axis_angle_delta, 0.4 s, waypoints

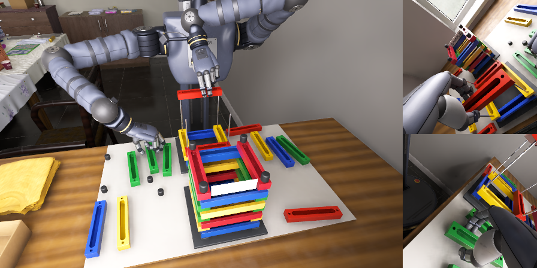R 424 -257 28, 0 0 -100, -12 99 0, 36, tips 15 21 124, 24 72 125, 6 72 126, -10 40 66, -22 39 60. L 387 -44 221, 0 20 -98, -100 2 0, 22, tips 15 -27 124, 23 -65 125, 6 -64 125, -10 -42 56, -22 -41 51. Base. Camera 1057 -193 564, -78 15 -61, 20 98 0

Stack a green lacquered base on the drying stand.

right gripper: 3.6; thumb: 0.0 0.0 0.0; index: 0.0 0.0 0.0; middle: 0.0 0.0 0.0; ring: 0.0 0.0 0.0; little: 0.1 0.0 -0.1
left position: 0.1 0.0 -4.9; rotation: 0.16 -0.38 -0.91 0.2; gripper: 0.7; thumb: 0.1 -2.5 -0.9; index: -0.2 1.2 -0.4; middle: 0.0 1.3 -0.5; ring: 0.0 -0.1 -0.1; little: 0.0 0.0 0.0
base: 0.0 0.0 0.0
